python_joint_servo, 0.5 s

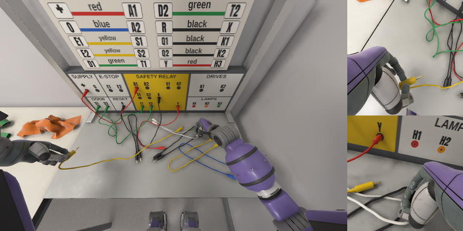R joints 20 26 -23 111 16 -58 48, 452 -115 816, 6 39 -92, 99 -16 0, 0, tips 18 38 106, 19 51 108, 7 45 63, -10 43 56. L joints -20 50 47 128 83 -96 74, 258 337 978, -15 -77 -62, -46 -51 73, 1, tips 19 -36 106, 19 -57 108, 6 -46 63, -10 -43 56. Torso joints 480. Base. Head 0 52. Camera 136 0 1364, 62 0 -79, 0 -100 0
right.servo_j([0.356, 0.449, -0.398, 1.938, 0.272, -1.015, 0.835])
right.gripper.move(0.000)
right.move_thumb(0.018, 0.038, 0.106)
right.move_index(0.019, 0.051, 0.108)
right.move_middle(0.007, 0.045, 0.063)
right.move_ring(-0.010, 0.043, 0.056)
left.servo_j([-0.342, 0.877, 0.813, 2.241, 1.441, -1.672, 1.297])
left.gripper.move(0.001)
left.move_thumb(0.019, -0.036, 0.106)
left.move_index(0.019, -0.057, 0.108)
left.move_middle(0.006, -0.046, 0.063)
left.move_ring(-0.010, -0.043, 0.056)
torso.move(0.480)
base.move(0.000, 0.000, 0.000)
head.move(-0.001, 0.907)

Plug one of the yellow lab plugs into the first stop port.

right.servo_j([0.403, 0.496, -0.390, 1.870, 0.380, -0.970, 0.773])
right.move_thumb(0.021, 0.059, 0.092)
right.move_index(0.024, 0.032, 0.093)
right.move_middle(0.007, 0.044, 0.063)
left.servo_j([-0.384, 0.815, 0.882, 2.210, 1.394, -1.666, 1.229])
left.gripper.move(0.000)
left.move_thumb(0.021, -0.045, 0.101)
left.move_index(0.020, -0.049, 0.103)
